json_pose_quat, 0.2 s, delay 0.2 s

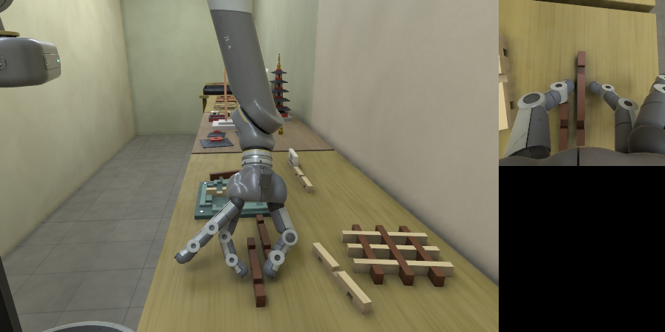R 467 -321 28, -23 -50 -84, -94 32 6, 26, tips 0 -26 176, 30 125 157, 0 24 178, -30 125 157. Camera 275 -767 378, 36 88 -32, 93 -38 0
{"arm": {"position": [0.467, -0.321, 0.028], "rotation": [0.249, 0.565, -0.774, 0.141], "gripper": 0.026, "thumb": [0.000, -0.026, 0.176], "index": [0.030, 0.125, 0.157], "middle": [0.000, 0.024, 0.178], "ring": [-0.030, 0.125, 0.157]}}

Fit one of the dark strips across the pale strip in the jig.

{"arm": {"position": [0.467, -0.321, 0.029], "rotation": [0.249, 0.561, -0.777, 0.140], "gripper": 0.015, "thumb": [0.000, -0.019, 0.176], "middle": [0.000, 0.020, 0.178]}}
